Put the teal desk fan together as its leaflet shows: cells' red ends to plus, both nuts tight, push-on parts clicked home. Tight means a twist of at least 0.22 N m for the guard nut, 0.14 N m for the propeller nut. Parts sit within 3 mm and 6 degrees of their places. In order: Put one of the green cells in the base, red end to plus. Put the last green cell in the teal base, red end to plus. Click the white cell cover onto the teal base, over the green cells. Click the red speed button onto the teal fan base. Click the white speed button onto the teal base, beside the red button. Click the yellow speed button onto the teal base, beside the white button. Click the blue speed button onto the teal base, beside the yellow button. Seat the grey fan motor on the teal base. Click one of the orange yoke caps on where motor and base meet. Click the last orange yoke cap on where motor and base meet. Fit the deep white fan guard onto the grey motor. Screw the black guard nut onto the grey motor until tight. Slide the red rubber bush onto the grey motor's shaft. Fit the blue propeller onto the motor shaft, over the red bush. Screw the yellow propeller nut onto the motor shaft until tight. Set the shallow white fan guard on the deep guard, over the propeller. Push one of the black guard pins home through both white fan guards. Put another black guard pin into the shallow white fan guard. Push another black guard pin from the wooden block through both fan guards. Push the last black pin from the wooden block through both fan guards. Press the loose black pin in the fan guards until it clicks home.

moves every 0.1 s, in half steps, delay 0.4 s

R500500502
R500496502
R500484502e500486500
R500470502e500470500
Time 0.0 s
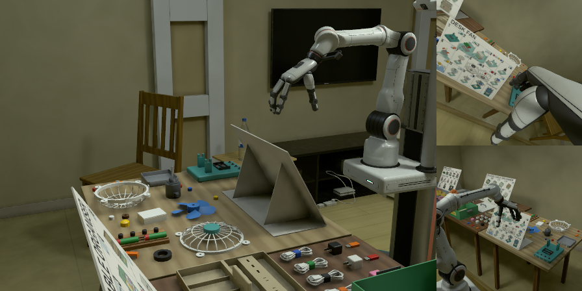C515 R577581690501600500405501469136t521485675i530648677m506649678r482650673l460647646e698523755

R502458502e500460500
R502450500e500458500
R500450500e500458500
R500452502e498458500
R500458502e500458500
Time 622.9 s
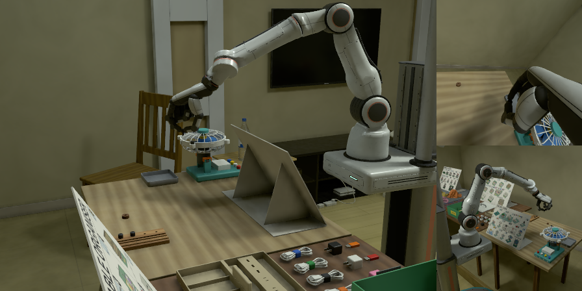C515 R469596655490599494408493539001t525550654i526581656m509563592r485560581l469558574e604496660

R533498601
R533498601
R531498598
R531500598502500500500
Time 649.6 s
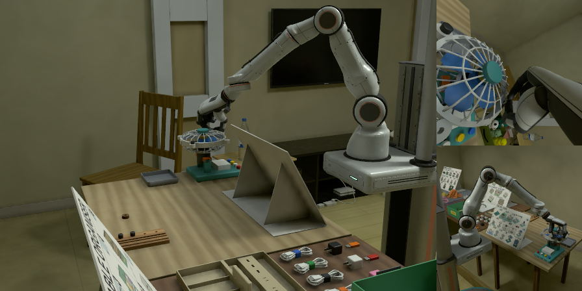C515 R494615740509590543407491537000t523550654i526579657m509564589r486561579l469560572e602498677

R502500500t503516492i503484490
Rt501506498i501494497
Rt500499500i500501500
Rt500498500
Rt500497500i500502500
Rt500497500i500502500
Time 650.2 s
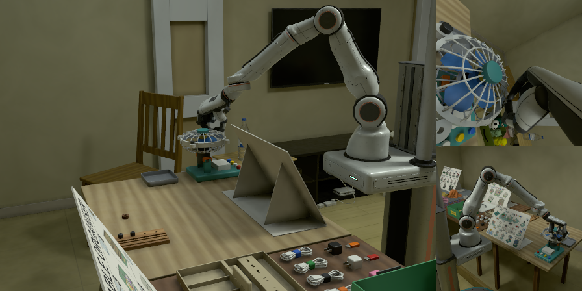C515 R494615740509590543407492537000t523550654i526579657m509564589r486561579l469560572e602498677

Rt500495500i499507500m500499502r500499502l500499502
Rt501493500i499511499m500499508
Rt501496500i499509499m500497510r500497508l501497507
Ri500504499m500498510r500498506l502496506
Rm500500508l501498507
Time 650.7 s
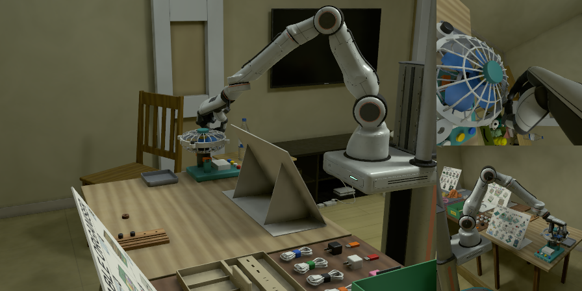C515 R494616740509590543407492537005t523547655i526582657m509564589r486561579l469560572e602498677

Rr500500503l501499505
Rm500501503r500500503l500501504
R502492498r500500503l500500503
R504484498r500500503
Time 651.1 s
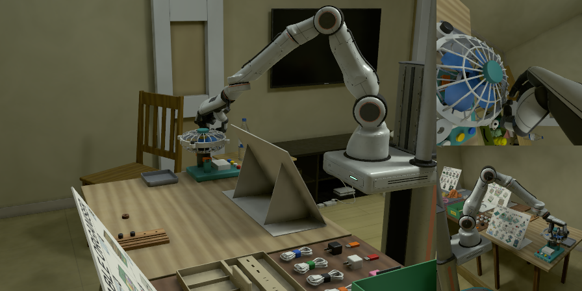C515 R494616740509590543407492537013t524542654i525592656m509561601r486558587l470555579e602498677

R504476500r500500503
R502472500
R502472500r500499502l501500500
R502478498
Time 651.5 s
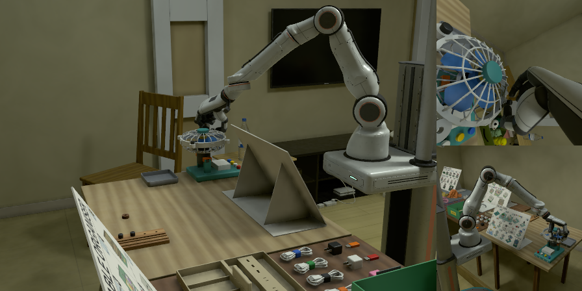C515 R494615740509590543407492537014t524542654i525592656m509562605r486558590l469556584e602498677

hold
R502496500
R502498500
hold
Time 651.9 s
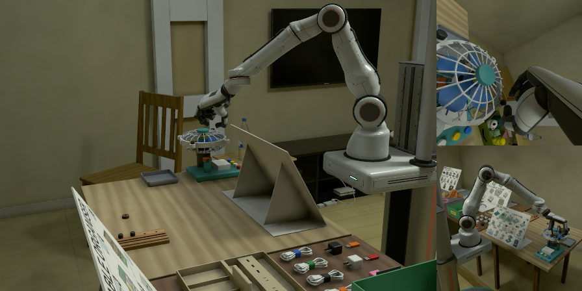C515 R494609740509590543407492537014t524542654i525592656m509562605r486557593l470555584e605497676

R502496498
R500488496
R499476488
R490464465496500502500
R484462441494500502500
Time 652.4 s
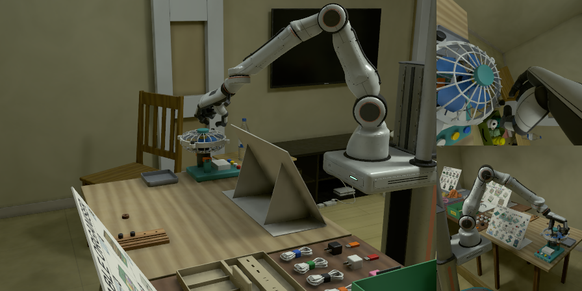C515 R494609740509590543407492537014t524542654i525592656m509562605r486557594l470555584e605497676

R476468420492498501500
R472478410490498503500
R471488406488498503500
R471494404488498503500
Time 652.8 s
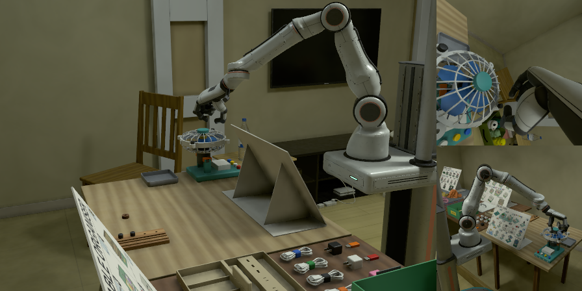C515 R493603735508591541407491537014t524542654i525592656m509562605r486557594l470555584e607496675

R469498403488498503500
R469498403488496503500
R471498404488496503500
R471496406488498505500
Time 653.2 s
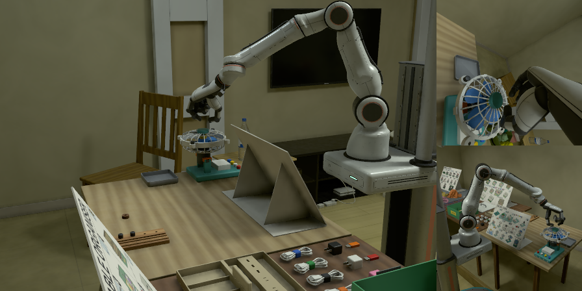C515 R486599715505594535407492536014t524542654i525592656m509562605r486557594l470555584e608495670

R471498406488498505500
R471500404488496503500
R471498406488496503500
R471496406488498505500
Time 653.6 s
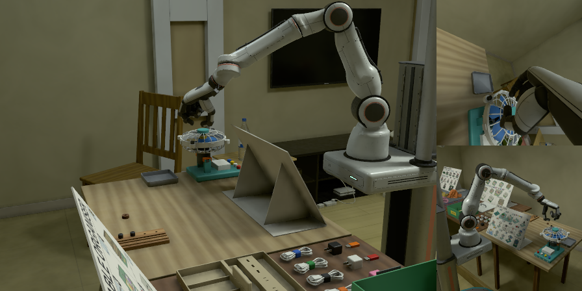C515 R478599691502596526407492535014t524542654i525592656m509562605r486557594l470555584e605496665

R471498406488498505500
R471498406488498503500
R471498408488496503500
R471498408488496505500
